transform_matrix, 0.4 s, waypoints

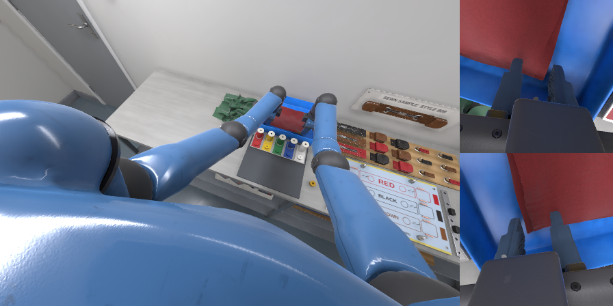R 727 -174 864, 12 0 -99, 99 -1 12, 32. L 727 27 863, 23 0 -97, -97 1 -23, 32. Base. Camera 91 23 1564, 44 17 -88, 36 -93 0
right matrix: 0.009 0.992 0.124 0.727 1.000 -0.009 -0.004 -0.174 -0.003 0.124 -0.992 0.864; gripper: 0.032
left matrix: -0.012 -0.974 0.225 0.727 -1.000 0.012 -0.002 0.027 -0.001 -0.225 -0.974 0.863; gripper: 0.032
base: 0.000 0.000 0.000

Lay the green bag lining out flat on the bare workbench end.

right matrix: 0.009 0.994 0.105 0.710 1.000 -0.009 -0.002 -0.181 -0.001 0.105 -0.994 0.935; gripper: 0.046
left matrix: -0.012 -0.995 0.103 0.712 -1.000 0.012 0.002 0.034 -0.003 -0.103 -0.995 0.934; gripper: 0.046
